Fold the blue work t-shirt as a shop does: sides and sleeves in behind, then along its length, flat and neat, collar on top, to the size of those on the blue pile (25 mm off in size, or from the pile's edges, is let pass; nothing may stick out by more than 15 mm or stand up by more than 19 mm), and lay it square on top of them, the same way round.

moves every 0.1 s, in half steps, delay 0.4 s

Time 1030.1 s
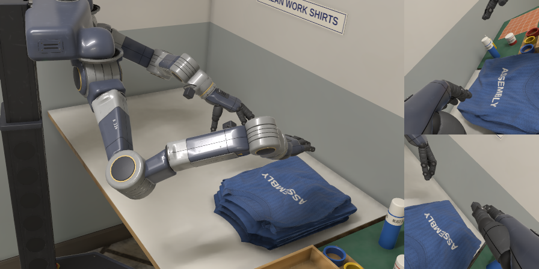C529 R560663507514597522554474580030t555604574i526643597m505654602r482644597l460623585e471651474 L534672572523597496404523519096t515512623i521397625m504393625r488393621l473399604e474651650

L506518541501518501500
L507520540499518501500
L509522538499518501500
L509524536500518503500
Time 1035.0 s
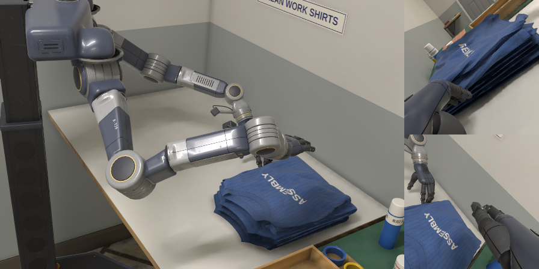C529 R560663507514597522554474580030t555604574i526643597m505654602r482644597l460623585e471651474 L556713600511598483448520583096t515512623i521397625m504393625r488393621l473399604e468658658

L503494494
L503494494
L500494494
L499494496
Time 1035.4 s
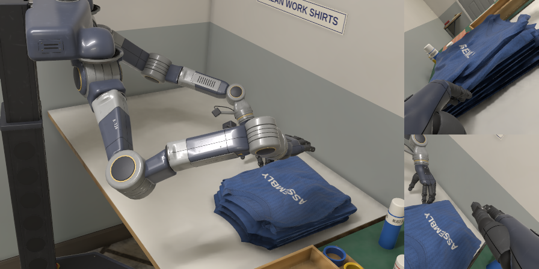C529 R560663507514597522554474580030t555604574i526643597m505654602r482644597l460623585e471651474 L558713598511598483448520583096t515512623i521397625m504393625r488393621l473399604e469658656

L500494497
L500494497
L500494497
L499494499
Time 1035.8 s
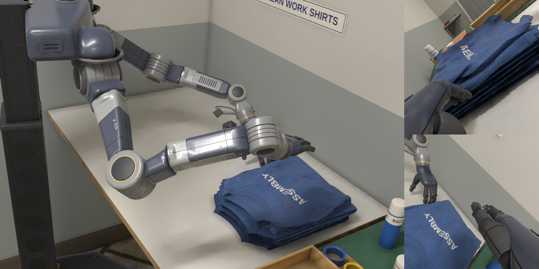C529 R560663507514597522554474580030t555604574i526643597m505654602r482644597l460623585e471651474 L559713597511598483448520583096t515512623i521397625m504393625r488393621l473399604e470657655

hold
L497498500
L497498500
hold
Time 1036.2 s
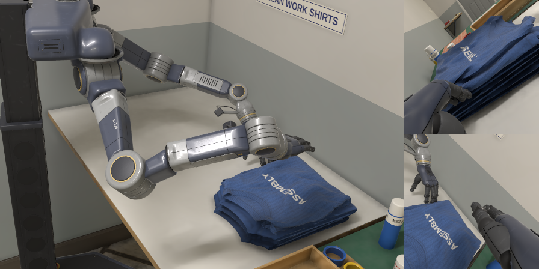C529 R560663507514597522554474580030t555604574i526643597m505654602r482644597l460623585e471651474 L559712596511598483448520583096t515512623i521397625m504393625r488393621l473399604e470656654

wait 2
L491498505
L487498510
L487500512
L487500512
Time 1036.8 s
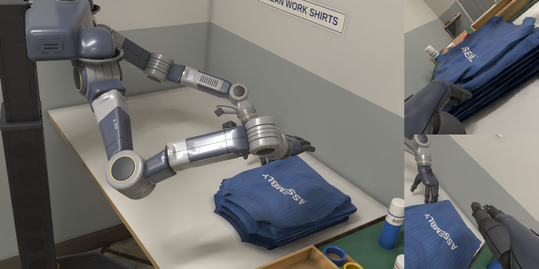C529 R560663507514597522554474580030t555604574i526643597m505654602r482644597l460623585e471651474 L559711596511598483448521583096t515512623i521397625m504393625r488393621l473399604e471656654

L485500514
L484498512
L484498509
L484500509e494500514
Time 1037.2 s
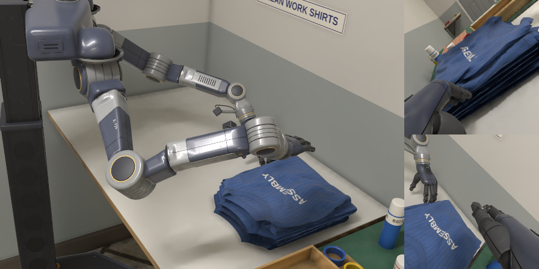C529 R560663507514597522554474580030t555604574i526643597m505654602r482644597l460623585e471651474 L558711597511598483448521583096t515512623i521397625m504393625r488393621l473399604e469657656

L483500505
L479498501
L476500495
L473498492
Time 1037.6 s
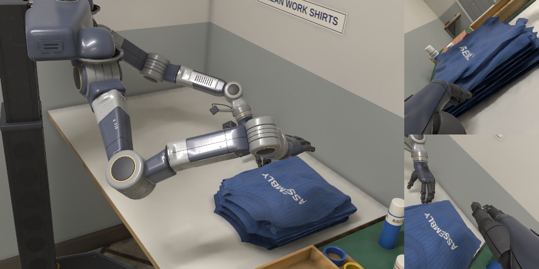C529 R560663507514597522554474580030t555604574i526643597m505654602r482644597l460623585e471651474 L555712600511598483448521583096t515512623i521397625m504393625r488393621l473399604e466659660

L472498491
L475498491
L478500488
L479500489
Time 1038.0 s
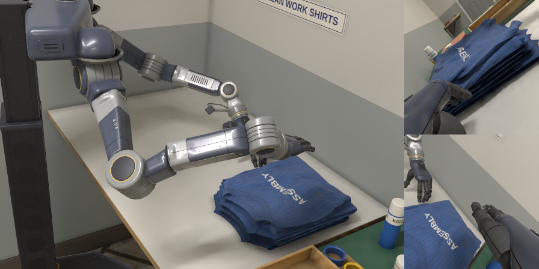C529 R560663507514597522554474580030t555604574i526643597m505654602r482644597l460623585e471651474 L551712599511598483448521583096t515512623i521397625m504393625r488393621l473399604e464660663

L479498489
L479498489
L482498490e497500506
L483498491e500498506
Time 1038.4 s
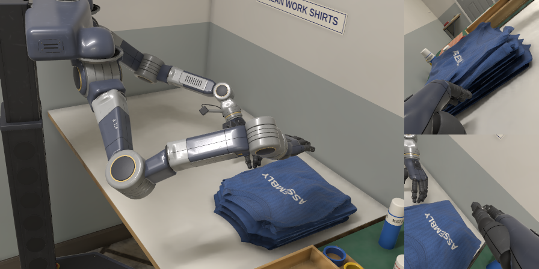C529 R560663507514597522554474580030t555604574i526643597m505654602r482644597l460623585e471651474 L546712597511598483448521583096t515512623i521397625m504393625r488393621l473399604e461662665

L485498490
L486498491
L487498493
L489500494
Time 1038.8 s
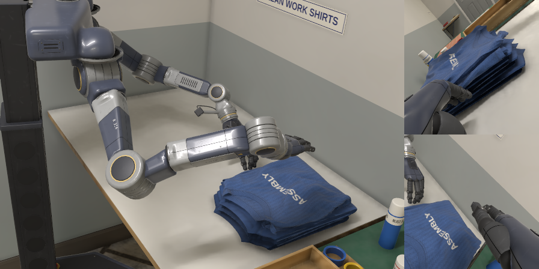C529 R560663507514597522554474580030t555604574i526643597m505654602r482644597l460623585e471651474 L543712594511598483448520583096t515512623i521397625m504393625r488393621l473399604e460663666

L492500497
hold
hold
hold
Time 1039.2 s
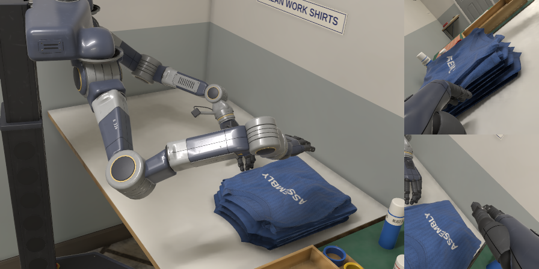C529 R560663507514597522554474580030t555604574i526643597m505654602r482644597l460623585e471651474 L540712592511598483448521583096t515512623i521397625m504393625r488393621l473399604e459664667

L500498497
L502500496
L503500497
L502498496
L502498496
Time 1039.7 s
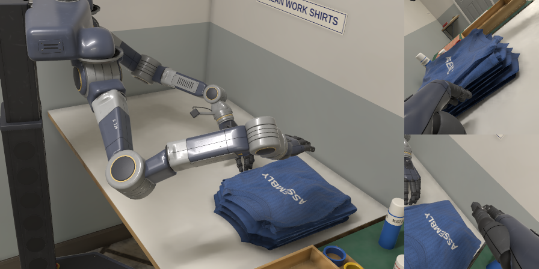C529 R560663507514597522554474580030t555604574i526643597m505654602r482644597l460623585e471651474 L540712592511598483448520583096t515512623i521397625m504393625r488393621l473399604e459664667

L503498494
L503498494
L503498494
L503496494
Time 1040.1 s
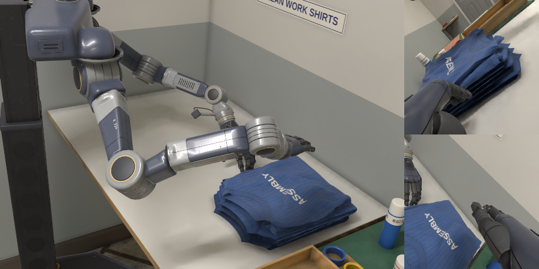C529 R560663507514597522554474580030t555604574i526643597m505654602r482644597l460623585e471651474 L541712590511598483448520583096t515512623i521397625m504393625r488393621l473399604e459664666

L503496494
L503496494
L503494494
L500494494
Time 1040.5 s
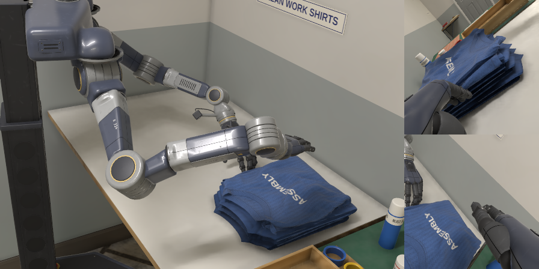C529 R560663507514597522554474580030t555604574i526643597m505654602r482644597l460623585e471651474 L542712589511598483448520583096t515512623i521397625m504393625r488393621l473399604e461663665

L500494494
L502494496
L500494497
L500496497
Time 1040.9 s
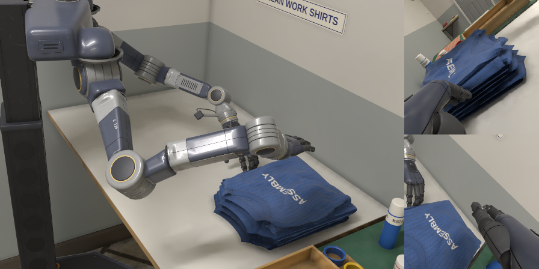C529 R560663507514597522554474580030t555604574i526643597m505654602r482644597l460623585e471651474 L543711588511598483448521583096t515512623i521397625m504393625r488393621l473399604e462662663

L500496497
L499494499
hold
hold
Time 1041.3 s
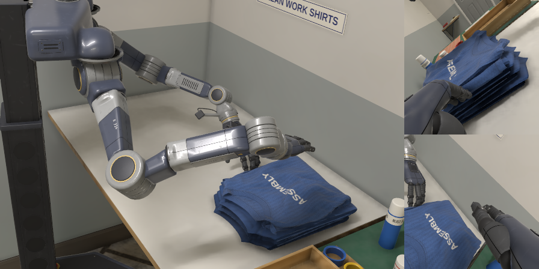C529 R560663507514597522554474580030t555604574i526643597m505654602r482644597l460623585e471651474 L544710586511598483448521583096t515512623i521397625m504393625r488393621l473399604e463662663

L493500510
L485498519
L482498522
L484498521
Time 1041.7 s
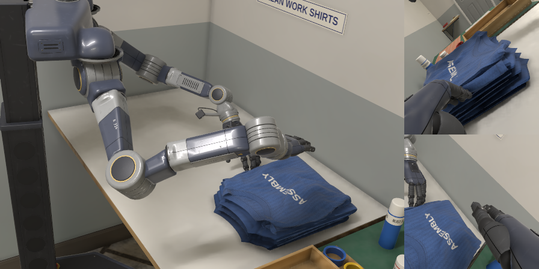C529 R560663507514597522554474580030t555604574i526643597m505654602r482644597l460623585e471651474 L544710586511598483448520583096t515512623i521397625m504393625r488393621l473399604e463661662

L488496514499496501500e492498515
L491492505500494500500
L491482503500490500500
L493472501500488500500
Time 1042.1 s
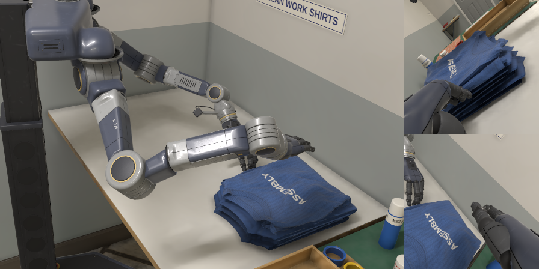C529 R560663507514597522554474580030t555604574i526643597m505654602r482644597l460623585e471651474 L542710589511598483448521583096t515512623i521397625m504393625r488393621l473399604e461663665

L492462500500488500500
L489454497500486500500
L490452495500486500500
L490454495500486500500
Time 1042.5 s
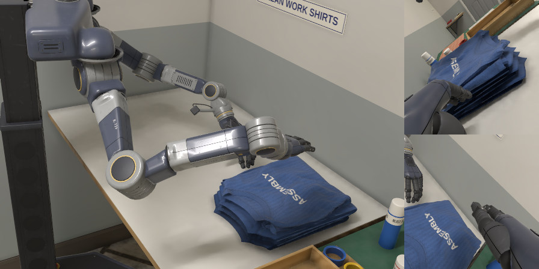C529 R560663507514597522554474580030t555604574i526643597m505654602r482644597l460623585e471651474 L540707591512598483443521579096t515512623i521397625m504393625r488393621l473399604e459662668

L490462495500484500500
L492468494499484499500
L492472494499484499500e506490500
L492474494500484500500
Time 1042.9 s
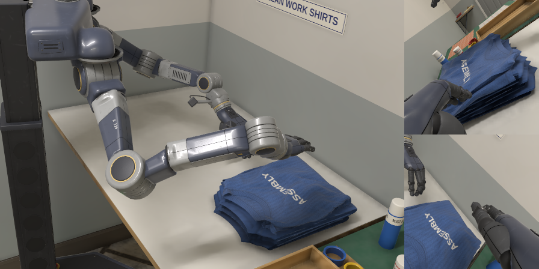C529 R560663507514597522554474580030t555604574i526643597m505654602r482644597l460623585e472651474 L539698590514598485435521573096t515512623i521397625m504393625r488393621l473399604e459660671

L493474493500484500500
L493476490500484500500
L495474489500484497500
L498476489500482497500
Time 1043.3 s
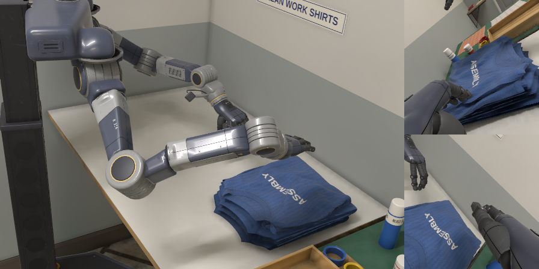C529 R560663507514597522554474580030t555604574i526643597m505654602r482644597l460623585e471651474 L537691588516598486427521564096t515512623i521397625m504393625r488393621l473399604e460658672

L496478487500482500500
L496478487500484500500
L499478487499484499500
L500480486499484499500
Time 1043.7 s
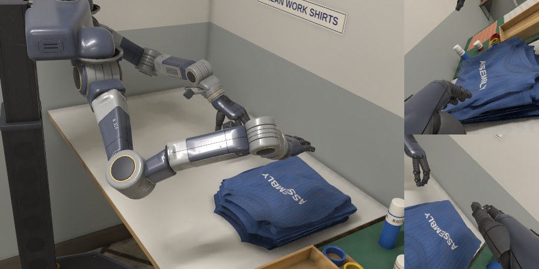C529 R560663507514597522554474580030t555604574i526643597m505654602r482644597l460623585e471651474 L537686586518598488419522555096t515512623i521397625m504393625r488393621l473399604e461658670

L501480483501484499500e520488478
L501482483501484499500e522486477
L502484484500484500500
L502486484499484499500
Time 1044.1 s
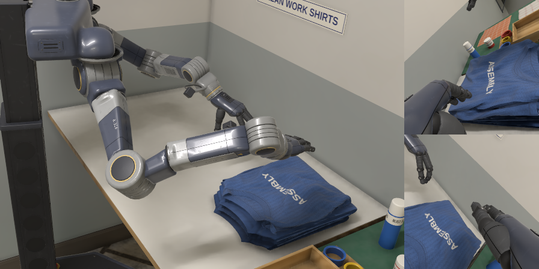C529 R560663507514597522554474580030t555604574i526643597m505654602r482644597l460623585e471651474 L537681583520597490413522544096t515512623i521397625m504393625r488393621l473399604e464657666

L502488484499486499500
L503488483500486500500
L503488483501486499500
L503492483500486497500
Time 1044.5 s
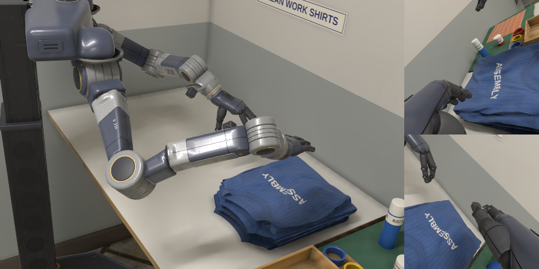C529 R560663507514597522554474580030t555604574i526643597m505654602r482644597l460623585e472651474 L538678579521597492408523533096t515512623i521397625m504393625r488393621l473399604e468655661

L502494484499488499500
L502494484500488500500
L503494486501490499500
L503496486499490499500
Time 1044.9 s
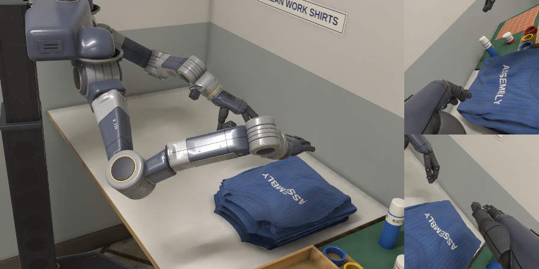C529 R560663507514597522554474580030t555604574i526643597m505654602r482644597l460623585e472651474 L539676576523597495405523523096t515512623i521397625m504393625r488393621l473399604e471654655

L503498489499490499500
L500498489500492500500
hold
hold
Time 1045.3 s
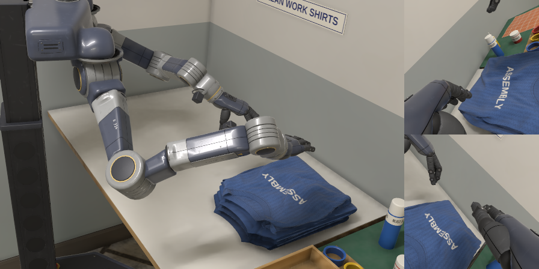C529 R560663507514597522554474580030t555604574i526643597m505654602r482644597l460623585e471651474 L541675572524597497404524514096t515512623i521397625m504393625r488393621l473399604e474653649

hold
Lt505497501i500495498
Lt534476502i501489496m500492499r500497499
Lt557445489i503473485m500481495r498488496l497494497
